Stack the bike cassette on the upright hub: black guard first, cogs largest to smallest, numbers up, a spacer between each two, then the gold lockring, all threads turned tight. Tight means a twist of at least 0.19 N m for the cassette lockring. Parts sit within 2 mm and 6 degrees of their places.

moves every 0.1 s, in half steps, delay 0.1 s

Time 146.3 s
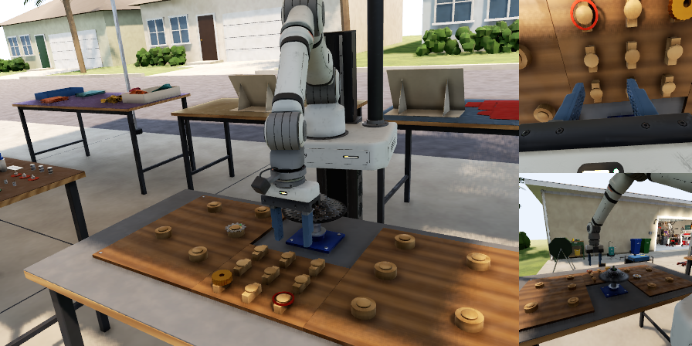C518 R508606446500600501417500556057e527498522

R471544416
R479542434
R486540456
R492528477
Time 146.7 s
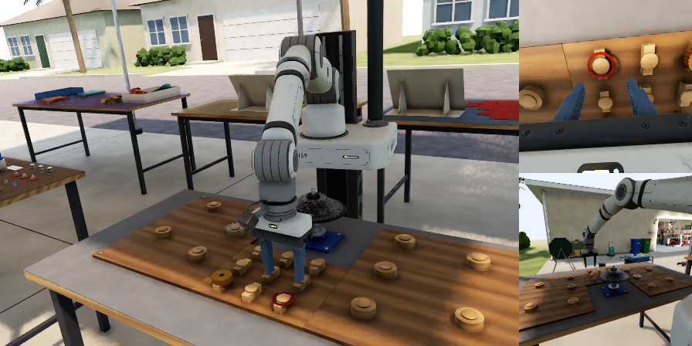C518 R502614430500600501417500556057e524521512

R495514491
hold
hold
hold
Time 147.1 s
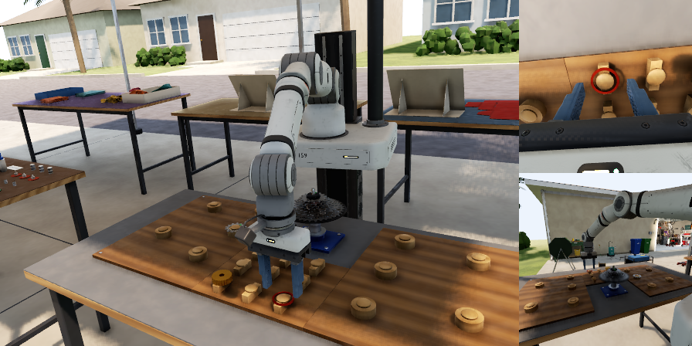C518 R501618427500600500417500556057e523528511

R502510499
R502520499
R500526500
R500524500
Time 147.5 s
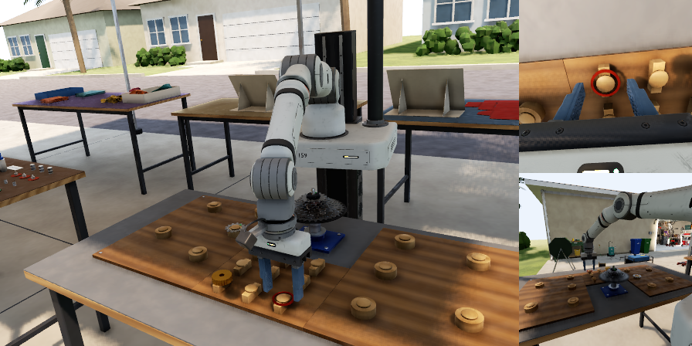C518 R501621426500600500417500556057e523529510

R500514500
hold
hold
R500500500500502500460
R500500500500502500460
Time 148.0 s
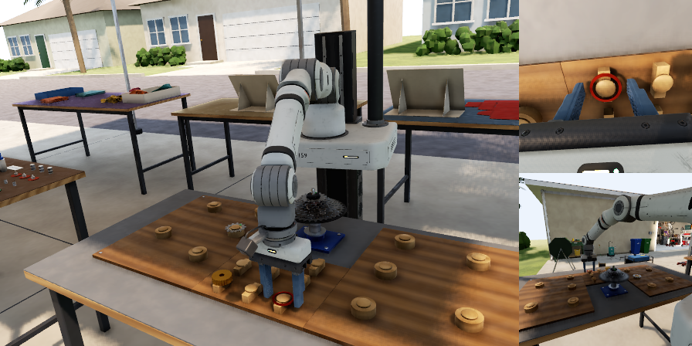C518 R501623426500600500417500556057e523531510

R500500500500500500460
R501498502500498500460
R501498502500500500460
R500498500500500500490
